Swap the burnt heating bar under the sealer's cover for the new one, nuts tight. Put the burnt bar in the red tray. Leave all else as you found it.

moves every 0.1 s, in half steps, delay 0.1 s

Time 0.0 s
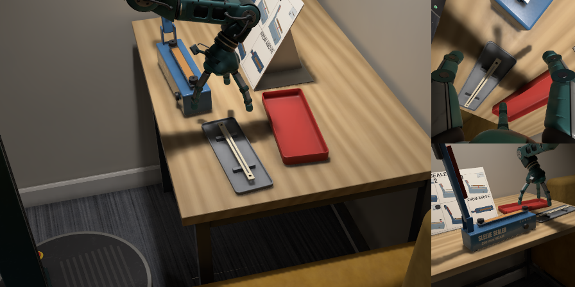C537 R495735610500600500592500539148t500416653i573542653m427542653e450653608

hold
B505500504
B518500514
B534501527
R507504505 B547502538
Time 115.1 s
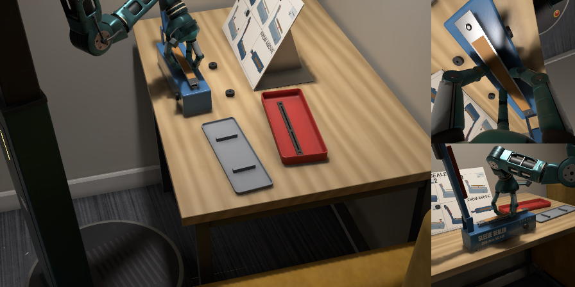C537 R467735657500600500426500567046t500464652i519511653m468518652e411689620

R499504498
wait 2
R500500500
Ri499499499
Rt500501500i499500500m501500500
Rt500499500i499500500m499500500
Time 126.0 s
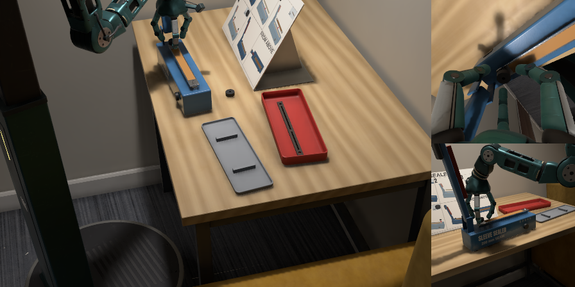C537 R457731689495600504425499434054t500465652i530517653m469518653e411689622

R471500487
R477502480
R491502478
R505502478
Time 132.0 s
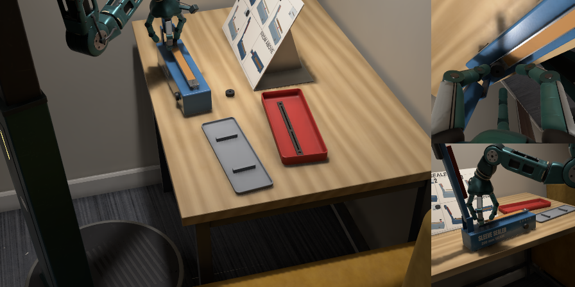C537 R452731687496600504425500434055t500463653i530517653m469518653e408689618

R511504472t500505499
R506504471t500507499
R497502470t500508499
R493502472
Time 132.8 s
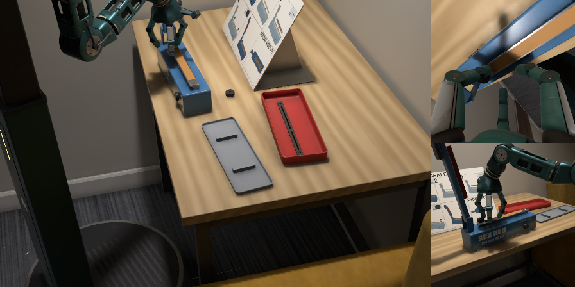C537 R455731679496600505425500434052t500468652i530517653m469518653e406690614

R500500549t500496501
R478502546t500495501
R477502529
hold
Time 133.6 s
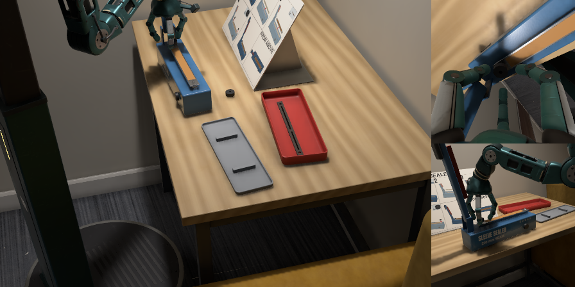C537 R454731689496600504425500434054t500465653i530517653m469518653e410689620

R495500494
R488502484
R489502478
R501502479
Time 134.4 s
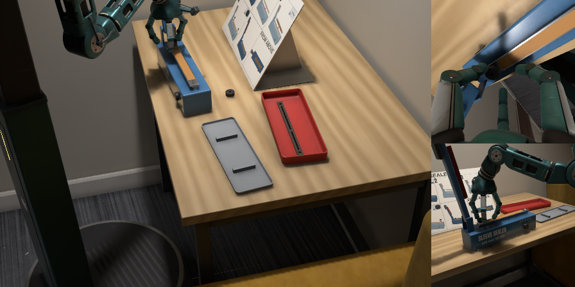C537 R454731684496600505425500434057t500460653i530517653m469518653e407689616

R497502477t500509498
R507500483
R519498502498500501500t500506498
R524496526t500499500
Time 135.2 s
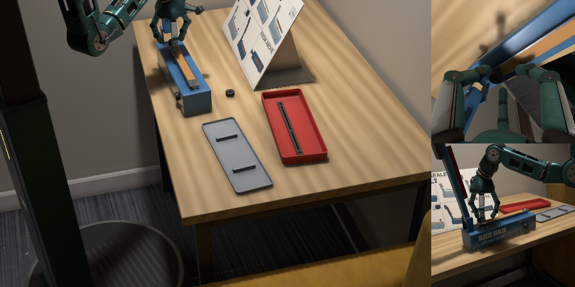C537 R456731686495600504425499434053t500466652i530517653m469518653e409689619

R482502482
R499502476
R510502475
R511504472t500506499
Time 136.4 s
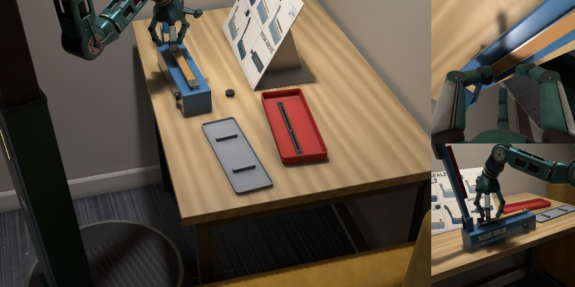C537 R456731681495600504425499434051t500469652i530517653m469518653e408689616

R471502532
R470502503
R482502482
R500502478
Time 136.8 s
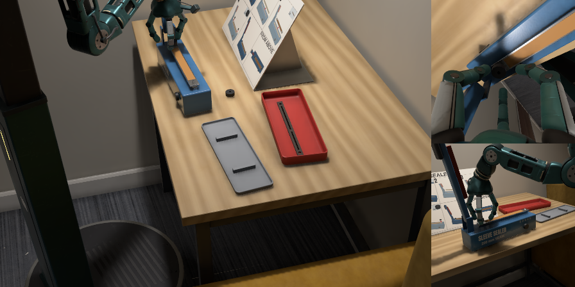C537 R453731688496600504425499434054t500465652i530517653m469518653e409689619

R508504476
R509504473t500506499
R503502470t500507499
R494502470t500508499
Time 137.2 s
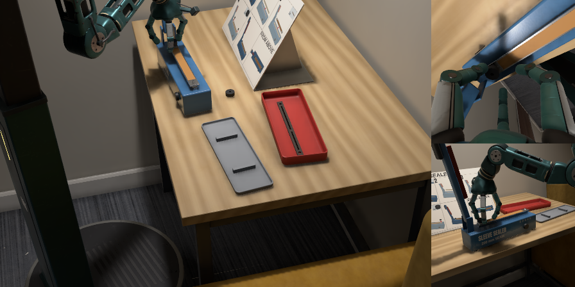C537 R454731684496600505425500434057t500460653i530517653m469518653e407689616

R497502475t500509499
R507500483
R519498502t500507499
R525496528t500500499
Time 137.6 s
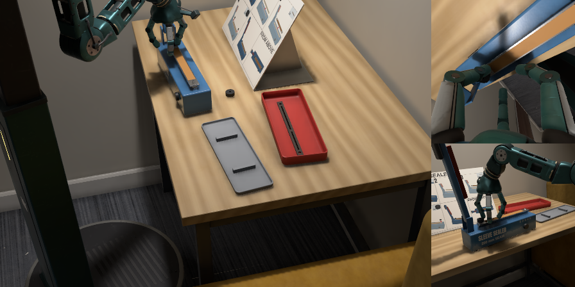C537 R454731679495600504425499434052t500467652i530517653m469518653e406690614

R513498545t500497500
R486500549t500496501
R469502533t500497501
R469504504
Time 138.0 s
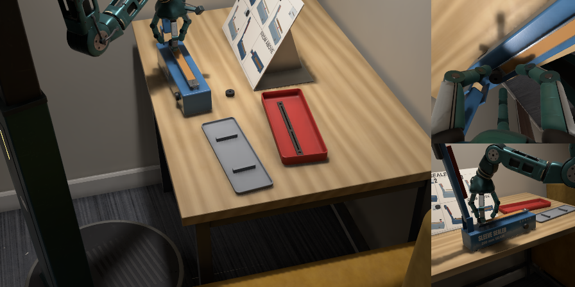C537 R456731686495600504425499434053t500466652i530517653m469518653e409689619

R482502482
R500502478
R510502475
R510504471t500506499
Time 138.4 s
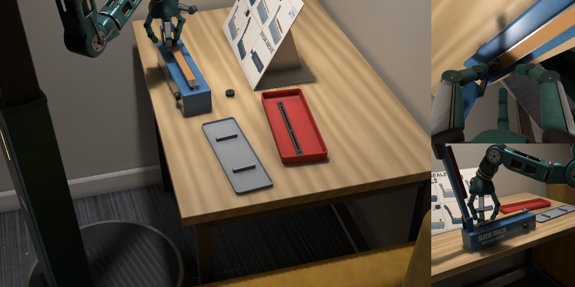C537 R452731686496600505425500434057t500460653i530517653m469518653e408689617

R503502470t500507499
R495502471t500508498
R497500477t500509498
R507500483t500509498
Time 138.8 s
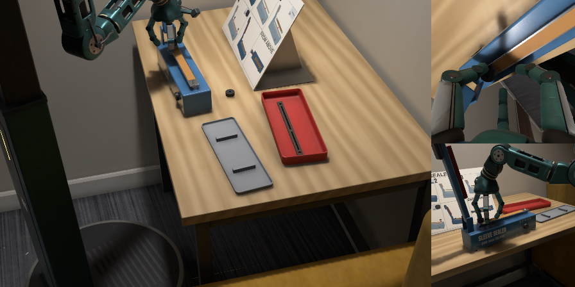C537 R454731681496600504425500434057t500460653i530517653m469518653e406690614

R518498500t500507498
R524496526t500500499
R513498545t500497501
R487500551t500496502
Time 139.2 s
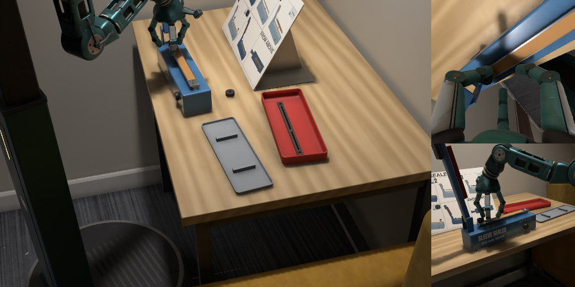C537 R456731681495600504425499434051t500469651i530517653m469518653e408689616

R469502533t500497501
R469502504
R482502482t500499500
R500502478
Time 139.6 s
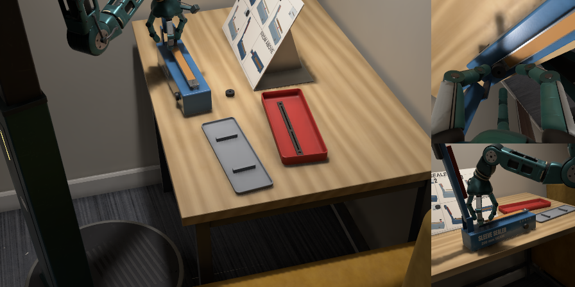C537 R453731688495600504425499434054t500465652i530517653m469518653e409689619

R510504475
R510504471t500506499
R503502470t500507499
R495502471t500508499
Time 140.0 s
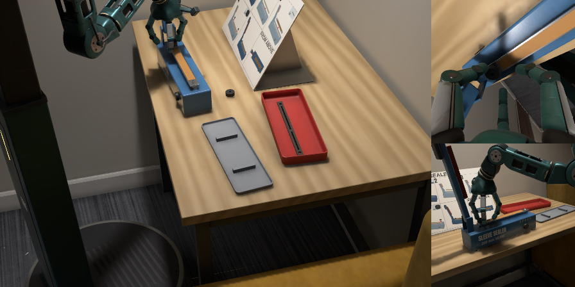C537 R454731684496600505425500434057t500460653i530517653m469518653e407689616

R497500477t500509498
R507500483t500509498
R518498500t500507498
R524496526t500499500
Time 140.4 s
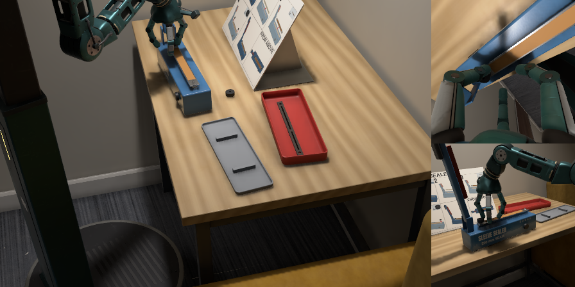C537 R454731679495600504425499434052t500467652i530517653m469518653e406690614

R510498544t500497501
R487500551t500496501
R475502539
R483500520
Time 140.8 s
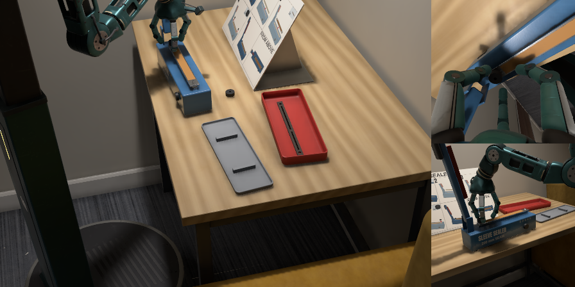C537 R456731686495600504425499434053t500466652i530517653m469518653e409689619

Rt500499500
hold
hold
hold
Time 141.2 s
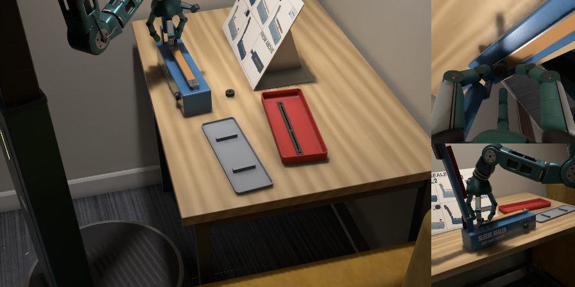C537 R454731689495600504425499434054t500465652i530517653m469518653e410689620

R490502489
R485504478
R493502477
R506502477
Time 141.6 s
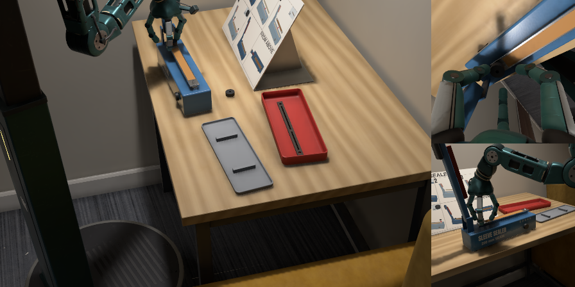C537 R452732687496600504425499434055t500463653i530517653m469518653e408689618

R509502473t500505500
R506502471t500507499
R498502472t500508499
R494502474t500509498
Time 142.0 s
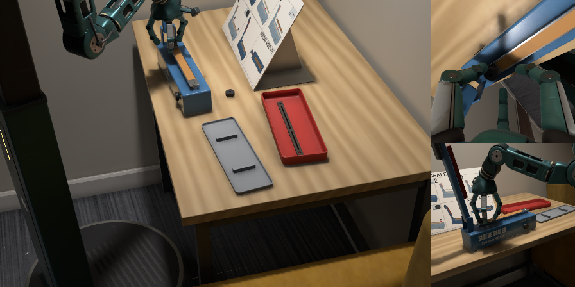C537 R454731683496600505425500434057t500460654i530517653m469518653e407689615

R501500479499500503500t500509498
R513500489t500509498
R522498514t500504499
R522498536t500498501
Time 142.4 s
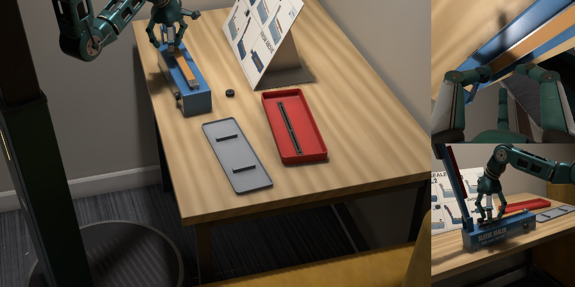C537 R454731679495600504425499434052t500468652i530517653m469518653e406690614

R501498548t500496501
R478502546t500496501
R468504520
R474502493
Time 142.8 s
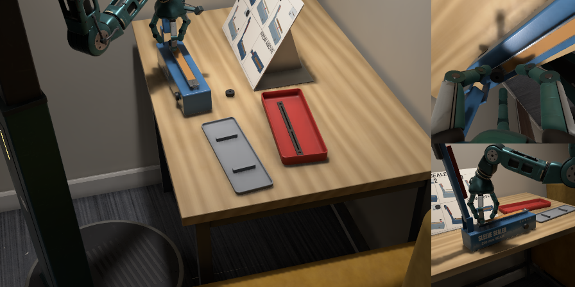C537 R455732687494600504425498434053t500466652i530517653m469518653e410689620

R491500478t500499500
R506502475
R511502472t500505499
R506502471t500507499
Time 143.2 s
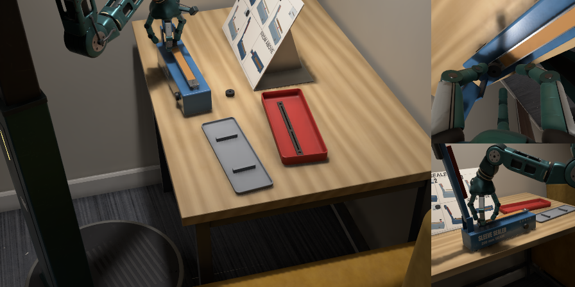C537 R453732686495600505425499434057t500460653i530517653m469518653e408689617

R498502472t500508499
R493502472t500509498
R501500479t500509498
R513498489t500509498
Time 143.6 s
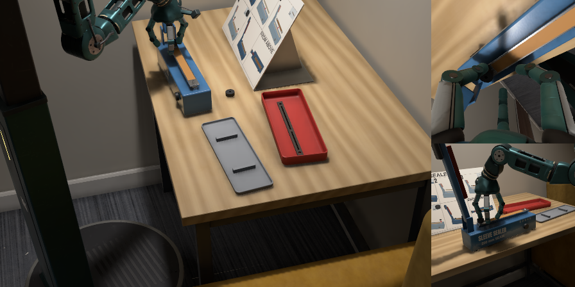C537 R454732681495600504425499434056t500461653i530517653m469518653e406690614

R522496514t500504499
R520498537t500498501
R500500549t500496501
R477502545t500496501
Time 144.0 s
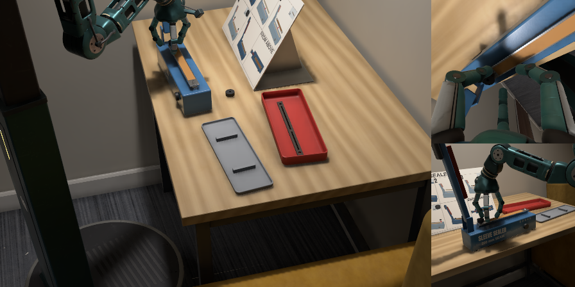C537 R457731682495600504425499434051t500469652i530517653m469518653e408689617

R469502519
R474502493
R491502478
R506502475
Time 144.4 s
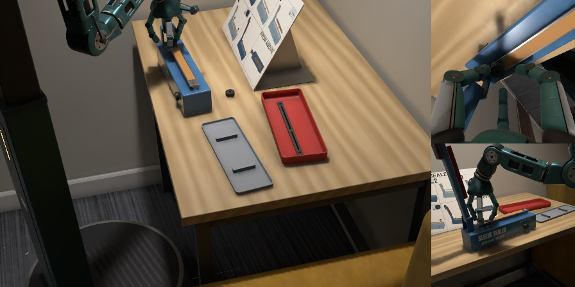C537 R452732687495600504425499434055t500463653i530517653m469518653e409689618

R511502472
R506502471t500507499
R497502470
R493502472t500509498
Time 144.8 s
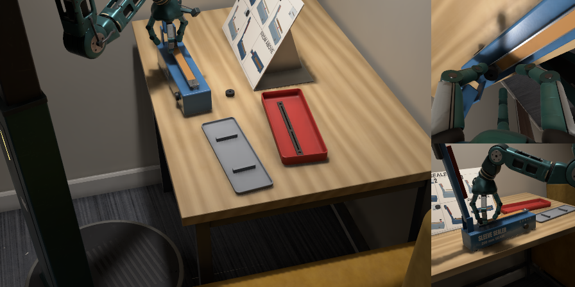C537 R454732683495600505425499434057t500460653i530517653m469518653e407689616

R501500479t500509498
R513498491t500509498
R522498514
R522498536t500498501
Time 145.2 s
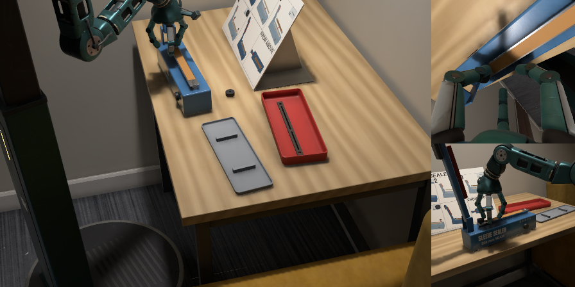C537 R455732679495600504425499434052t500468652i530517653m469518653e406690614

R501500548t500496501
R477502545
R467502519
R473502491t500499500
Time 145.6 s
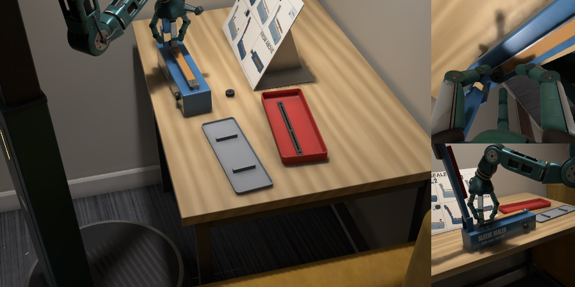C537 R455732687494600504425498434053t500466652i530517653m469518653e410689620

R491502478
R506502477
R511502472t500505499
R506502471t500507499
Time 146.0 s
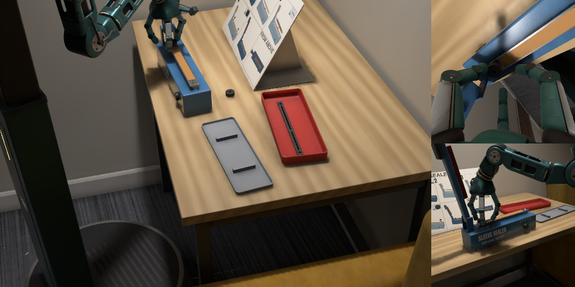C537 R453732686495600505425499434057t500460653i530517653m469518653e408689617

R497502470
R493502472t500508499
R501500479t500509498
R513500489t500509498
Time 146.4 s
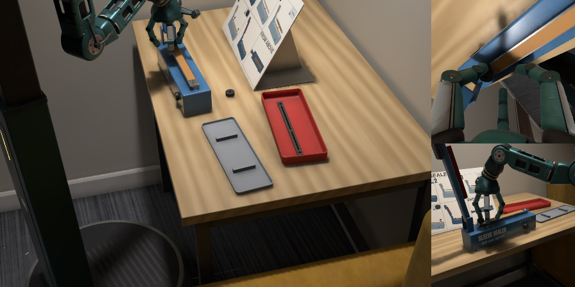C537 R454732681495600504425499434056t500461653i530517653m469518653e406690614

R522498514
R522498536t500498500
R501498548t500496501
R477502545
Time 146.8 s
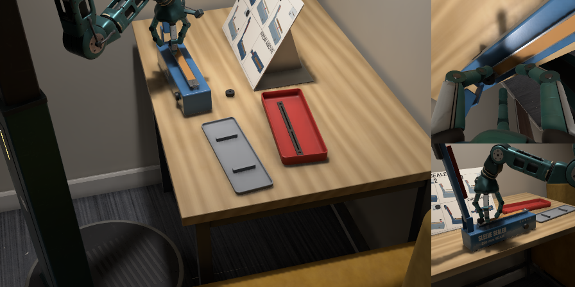C537 R457731682495600504425499434051t500469651i530517653m469518653e408689617

R467502519t500498501
R474502493t500499500
R491502478
R506502477
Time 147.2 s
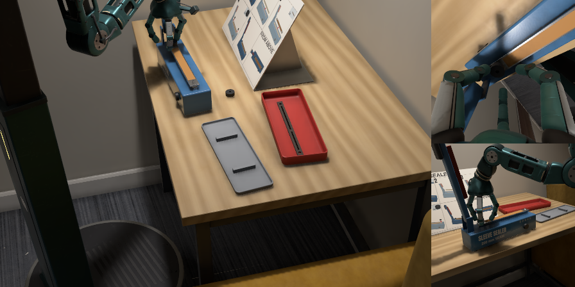C537 R452732687495600504425499434055t500463653i530517653m469518653e408689618

R509504473t500505499
R506502471t500507499
R497502470t500508499
R493502472t500509499
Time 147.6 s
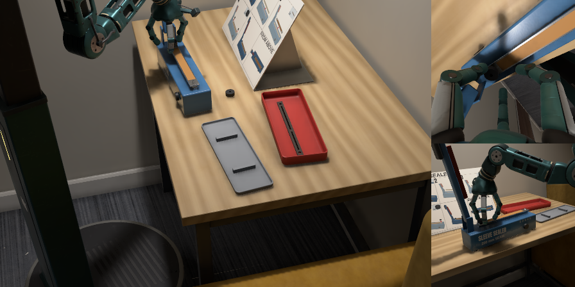C537 R454732683495600505425499434057t500460653i530517653m469518653e407689616

R501500479t500509498
R513500489t500509498
R522498514
R522498536t500498501
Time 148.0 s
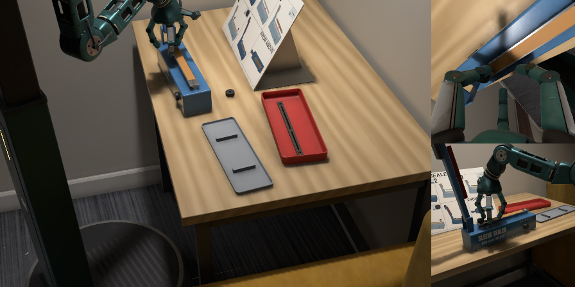C537 R455732679495600504425499434052t500468652i530517653m469518653e406690614

R501498548t500496501
R478502546t500495501
R475502530
hold
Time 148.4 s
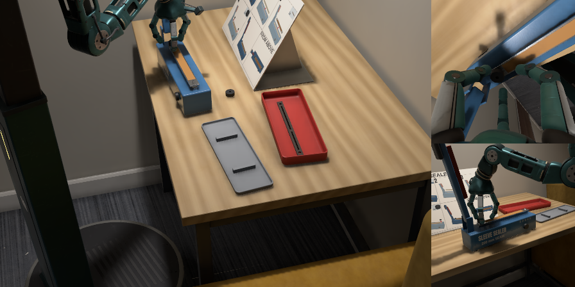C537 R455732687494600504425498434053t500466652i530517653m469518653e410689620

hold
hold
R502500499
hold
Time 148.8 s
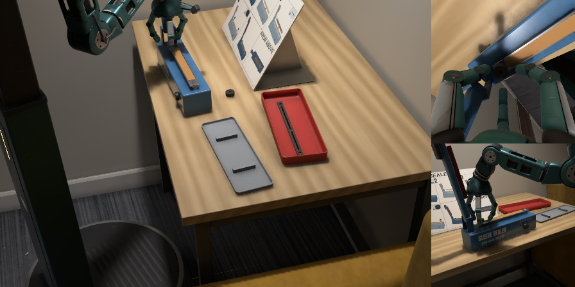C537 R454732689495600504425499434054t500465652i530517653m469518653e410689620

hold
hold
R502500499
R502500499
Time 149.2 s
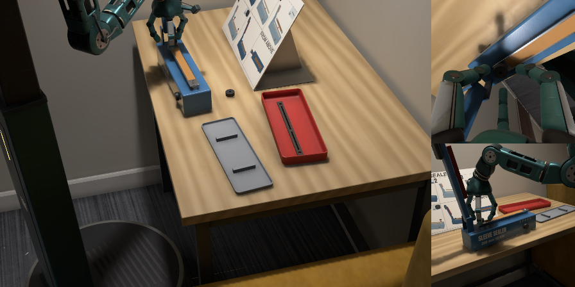C537 R454732689495600504425499434054t500465652i530517653m469518653e410689620

hold
hold
R491502491
R484502481
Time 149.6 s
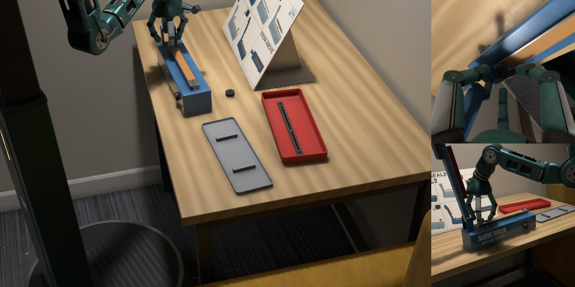C537 R454732689495600504425499434054t500465652i530517653m469518653e410689620

R493502477
R505500478
R509502473t500505499
R506502471t500507499
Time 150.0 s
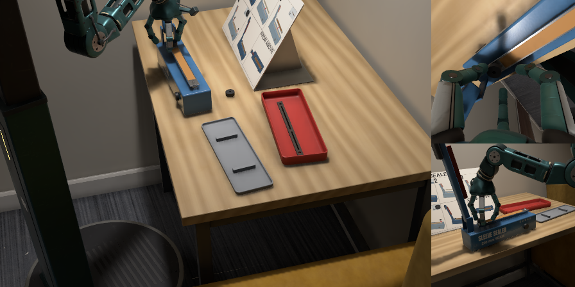C537 R453732686495600505425499434057t500460653i530517653m469518653e408689617

R498502472
R494500474t500509498
R502500481t500509498
R513498491t500509498
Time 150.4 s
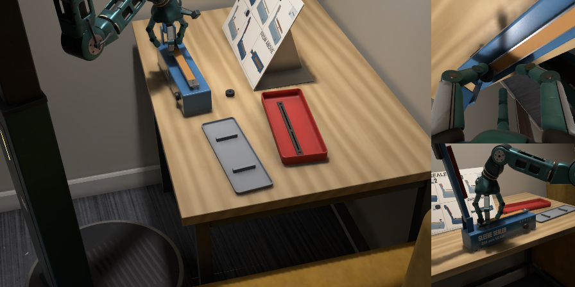C537 R454732681495600504425499434056t500461653i530517653m469518653e406690614

R522496514t500503500
R520496537t500497501
R500500549
R477502545t500496501
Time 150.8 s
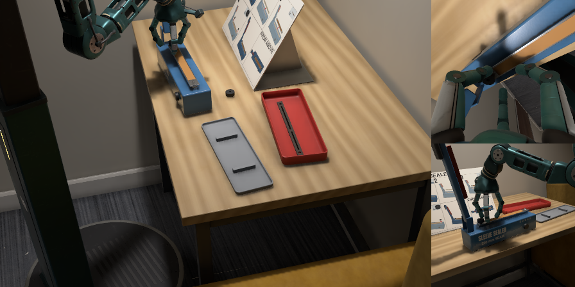C537 R457731682495600504425499434051t500469652i530517653m469518653e408689617

R469504518t500498500
R474502493
R491502478
R506502477500500500500
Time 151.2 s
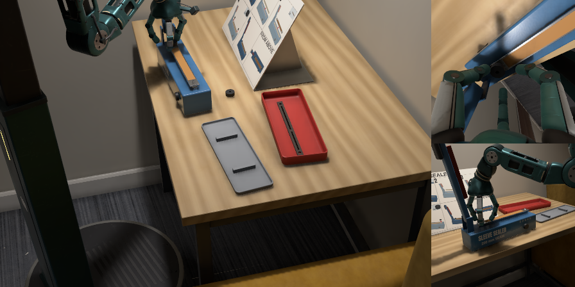C537 R452732687495600504425499434055t500463653i530517653m469518653e409689618

R509502473t500505499
R506502471t500507499
R497502470t500508499
R493502472t500509499
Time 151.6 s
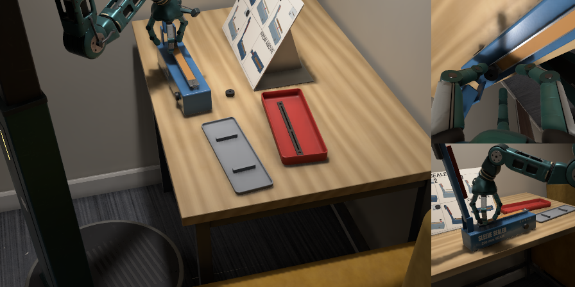C537 R454732683495600505425499434057t500460653i530517653m469518653e407689616

R503500479t500510498
R514498487t500510498
R521496512t500506498
R522498536t500498500
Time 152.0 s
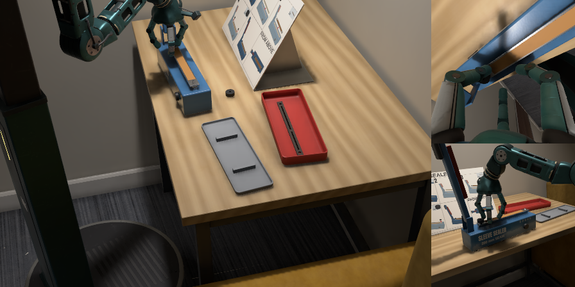C537 R455732679495600504425499434052t500469652i530517653m469518653e406690614

R514500551t500495501
R502504550
R496506533
R496506511
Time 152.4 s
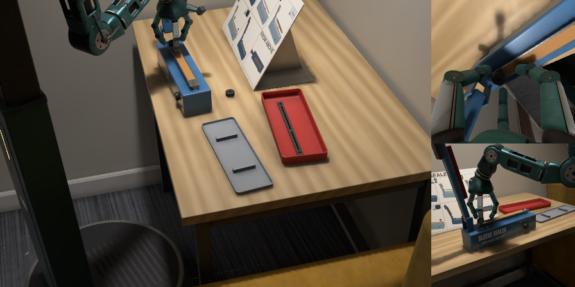C537 R458732688495600504425499434053t500466652i530517653m469518653e411689621

R497504499
R499502498
hold
hold
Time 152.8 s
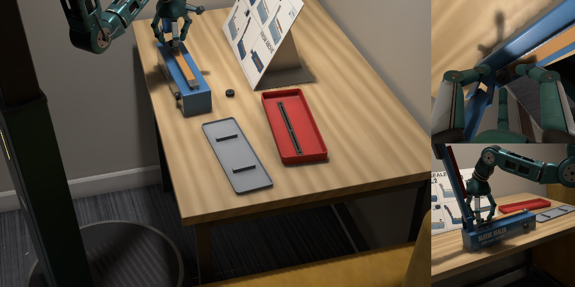C537 R457733689495600504425499434054t500465652i530517653m469518653e411689622

Rt500505500i495497500m505497500
R500500500501498497500
Rt500505500i495497500m505497500
Rt500505500i495497500m505497500
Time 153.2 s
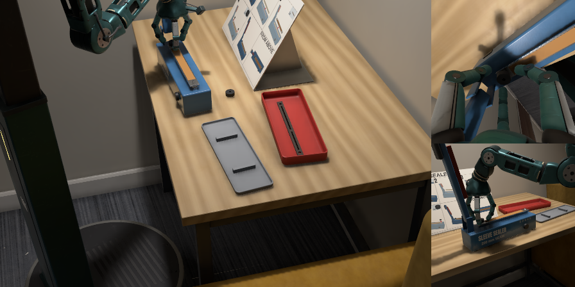C537 R457733689495600504425499434047t500468652i527516653m472516653e411689621

R500500500502498499500t500501500i498499499m502499499
Rt500504499i494496498m507496498
R500500500501498497500t500502500i499499500m502499500
R499500498501496497500t500503499i496498499m504498499
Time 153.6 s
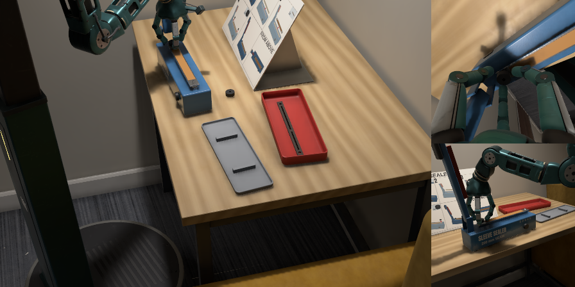C537 R457733689496600505426501433038t500472652i523513652m476514652e410689621

R497500499503488492500t500506498i492496497m508496497
R497500499507482488500t500500501i501500500m499500500
R497500499505486488500t500499501
Ri505503502
